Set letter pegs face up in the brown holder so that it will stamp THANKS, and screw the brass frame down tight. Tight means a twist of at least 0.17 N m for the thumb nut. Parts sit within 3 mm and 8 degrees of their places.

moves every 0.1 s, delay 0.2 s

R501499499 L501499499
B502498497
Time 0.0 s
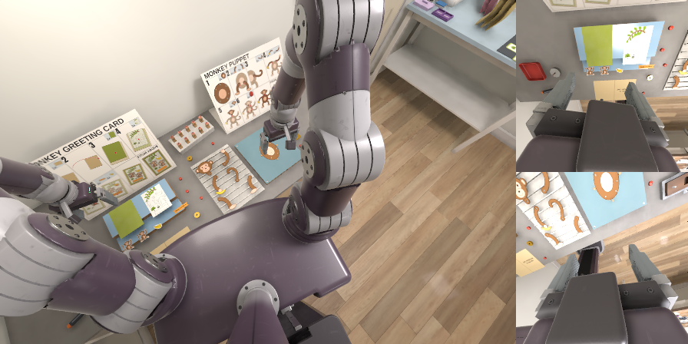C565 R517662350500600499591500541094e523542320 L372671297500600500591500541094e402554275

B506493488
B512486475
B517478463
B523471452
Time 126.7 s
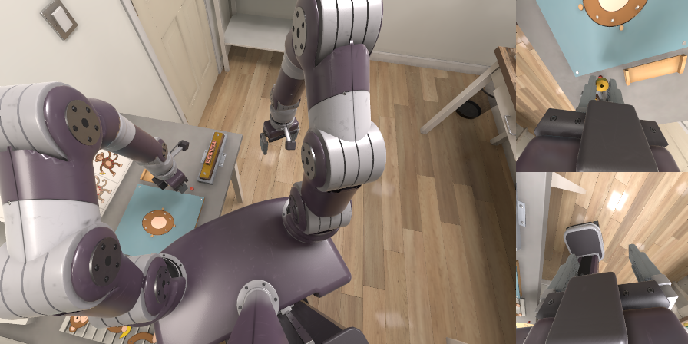C565 R517663350500600499591500541094e523543320 L436672318499600499420500559023e439551288

L528502528501488499500
L518509518501492499500
L509513509
L503510503501499499500
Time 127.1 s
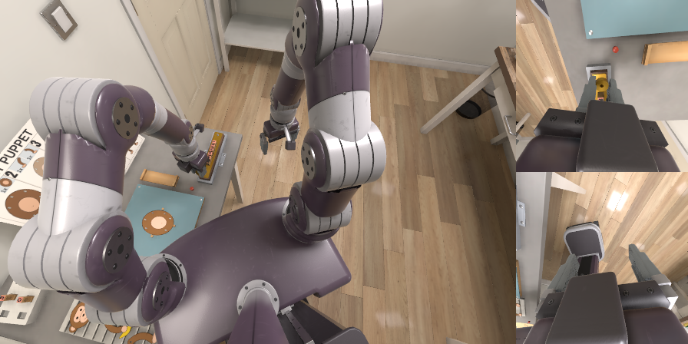C565 R517663350500600499591500541094e523543320 L449673331499600499410500543023e447555295

hold
hold
hold
hold
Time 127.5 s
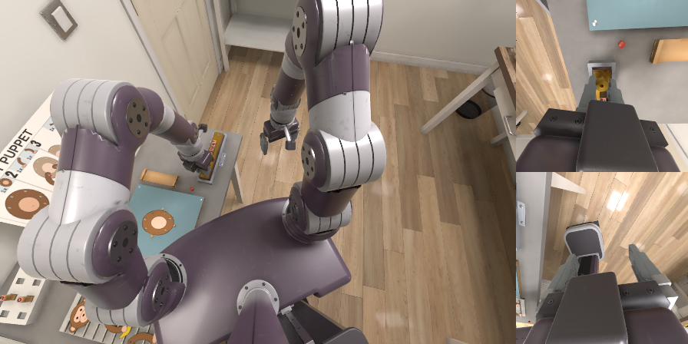C565 R517663350500600499591500541094e523543320 L450677333500600499409501541023e448559298

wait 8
L499499498
hold
hold
hold
L500500499
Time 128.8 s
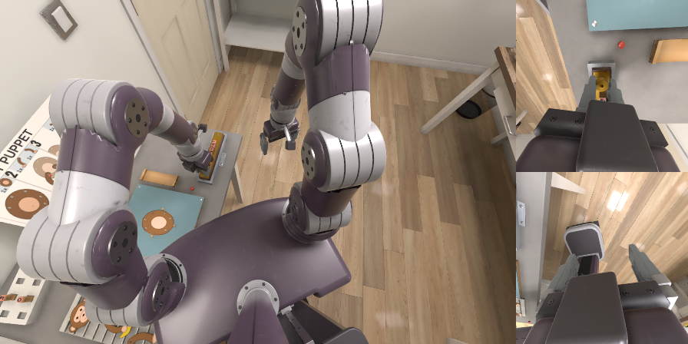C565 R517663350500600499591500541094e523543320 L450677333500600499409501541023e448558298

L499502498
L499503498
L499504498
L500504499
L500499499
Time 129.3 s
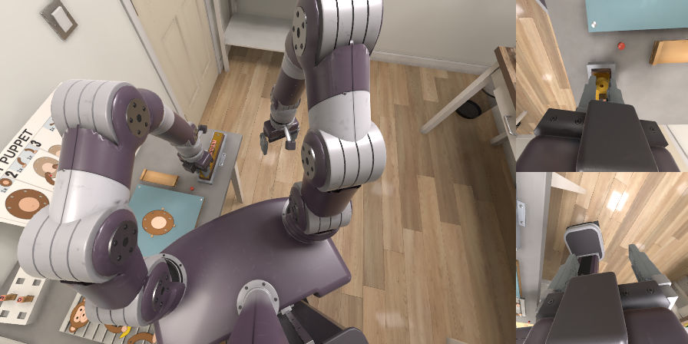C565 R517663350500600499591500541094e523543320 L450678333500600499409501541023e448559299

hold
hold
hold
hold
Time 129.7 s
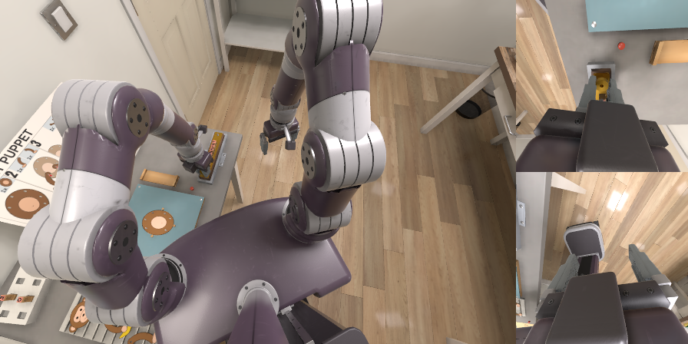C565 R517663350500600499591500541094e523543320 L450678333500600499409501541023e448559299

hold
L500499499500505500500
L500500499501525500500
L500500499501545500500
L500500498500553500500
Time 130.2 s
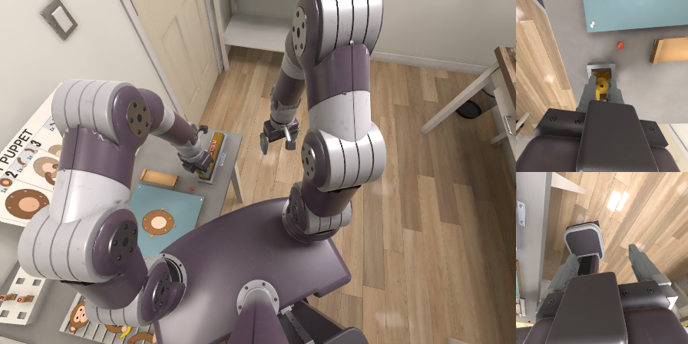C565 R517663350500600499591500541094e523543320 L450678333500600499412501548023e448559299

L499500498500555499500
L499501498500555499500
L499500498500555500500
L500500499500555500500
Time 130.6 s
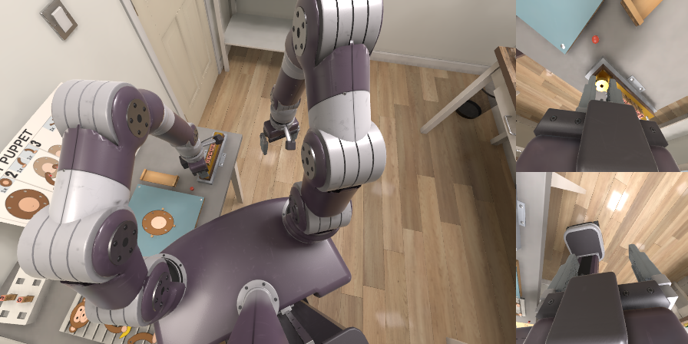C565 R517663350500600499591500541094e523543320 L450678333501600500472500596023e448559299

L500499499500555499500
L500500499500555499500
L499500499500555500500
L500500499500555500500
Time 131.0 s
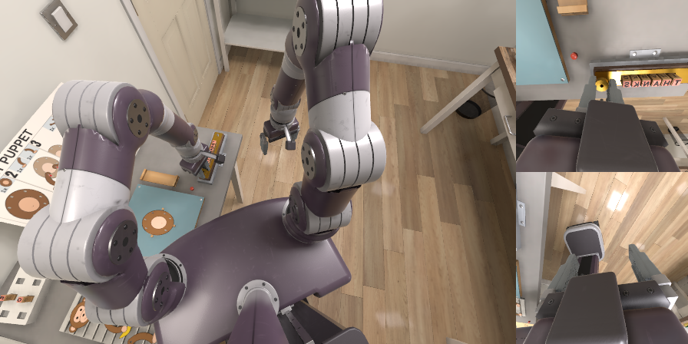C565 R517663350500600499591500541094e523543320 L450678333501600500551500586023e448560299

L500500499500555499500
L500500499501555499500
L499500499501550499500
L500500499500530500500
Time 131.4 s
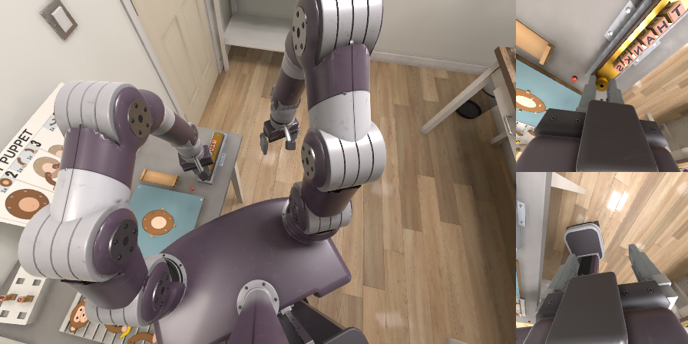C565 R517663350500600499591500541094e523543320 L450679333501600499595499531023e448560299

L500500499500510500500
hold
hold
L500499499500522500500
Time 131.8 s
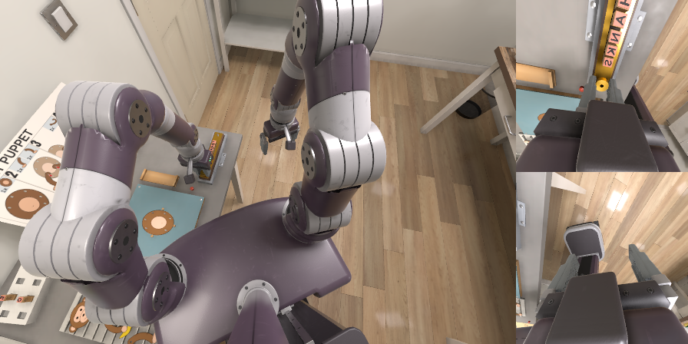C565 R517663350500600499591500541094e523543320 L450679333501600499599499484023e448560299

L500499499501544500500
L500499499501552499500
L499499498501552499500
L499499499501553499500
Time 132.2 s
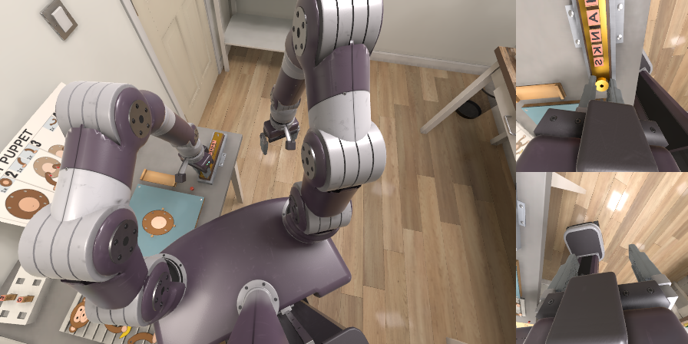C565 R517663350500600499591500541094e523543320 L450679333501600499584499446023e448560299

L500499499501553500500
L500499499501553500500
L500499499501553499500
L500499499501553499500
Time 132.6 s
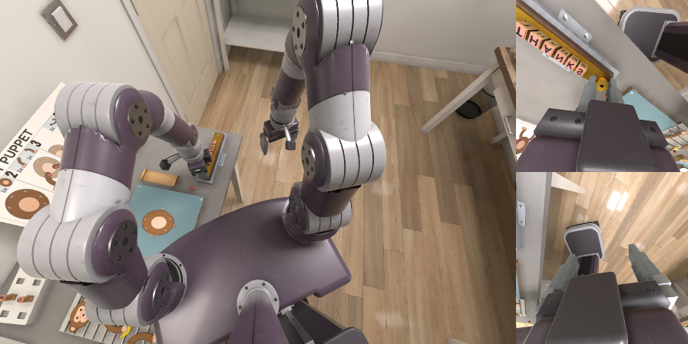C565 R517663350500600499591500541094e523543320 L450679333501600499530499405023e448560299

L500500498501553499500
L500500498501553499500
L500499498501553499500
L500499498501553500500
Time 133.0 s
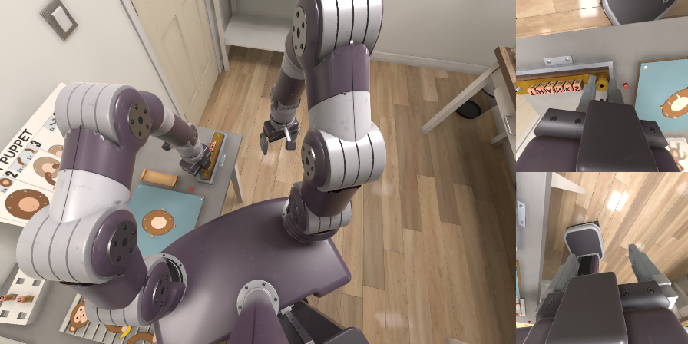C565 R517663350500600499591500541094e523543320 L450679333502600499453500412023e448561299

L500499498500549500500
L500499498500531499500
hold
hold
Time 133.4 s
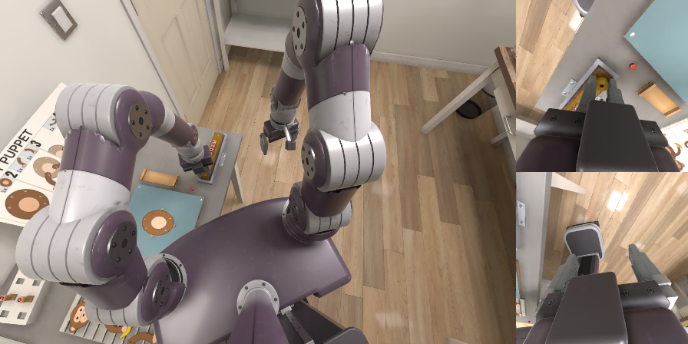C565 R517663350500600499591500541094e523542320 L450679333501600499403501475023e448561299

hold
L500500498499478501510
L500500498499455501500
L500499499499445501500
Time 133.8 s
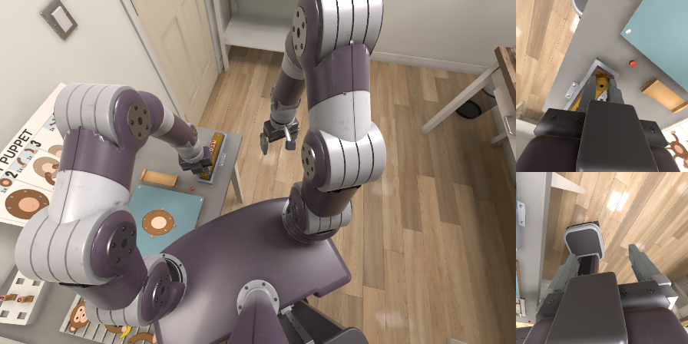C565 R517663350500600499591500541094e523542320 L450679332502600499403502475023e448561299

L499499500499445500500
L500499500499445500500
L500499499499445501500
L500500499499445501500
